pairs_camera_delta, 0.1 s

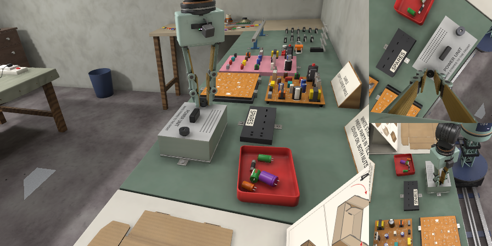R 55 -77 802, 8 87 48, -99 13 -6, 25. Camera 417, -9 -87 -48

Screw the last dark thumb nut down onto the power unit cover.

position x=+0 y=+0 z=+0 rotation rx=+0.1 ry=+1.0 rz=+0.5 grip=-10
